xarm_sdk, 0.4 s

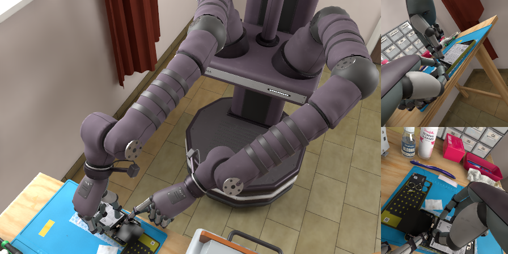R 819 -148 48, -5 21 -98, 97 -21 -10, 10, tips 15 23 140, 15 61 141, 7 35 80, -9 32 70, -22 32 63. L 749 -67 -9, 30 -25 -92, -72 57 -39, 0, tips 34 -89 105, 30 -118 140, 5 -32 67, -8 -29 61, -21 -30 56. Camera 1050 174 839, -58 -26 -77, -42 91 0
right.set_servo_cartesian([819.2, -147.6, 48.1, -174.3, -11.1, 76.7])
right.set_gripper_position(73)
right.move_thumb(15.0, 23.3, 139.7)
right.move_index(15.1, 61.5, 140.7)
right.move_middle(6.7, 34.8, 79.7)
right.move_ring(-8.6, 32.3, 70.2)
right.move_little(-22.0, 31.7, 62.8)
left.set_servo_cartesian([748.9, -67.0, -8.6, -156.9, -0.8, -128.6])
left.set_gripper_position(0)
left.move_thumb(34.5, -88.8, 105.2)
left.move_index(30.1, -117.6, 140.3)
left.move_middle(5.2, -31.8, 67.1)
left.move_ring(-8.4, -29.3, 61.2)
left.move_little(-21.1, -30.2, 55.9)

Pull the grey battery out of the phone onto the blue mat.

right.set_servo_cartesian([818.8, -143.8, 46.1, -173.5, -11.2, 81.2])
right.set_gripper_position(0)
right.move_thumb(14.6, 23.4, 139.9)
right.move_index(16.4, 49.4, 136.7)
right.move_middle(6.6, 34.8, 80.1)
right.move_ring(-8.6, 32.3, 70.3)
right.move_little(-22.0, 31.7, 63.1)
left.set_servo_cartesian([742.5, -64.4, -24.3, -160.2, 0.2, -128.0])
left.move_thumb(34.5, -88.7, 105.1)
left.move_index(26.1, -95.5, 145.2)
left.move_middle(5.2, -31.9, 66.9)
left.move_little(-21.5, -30.1, 56.5)
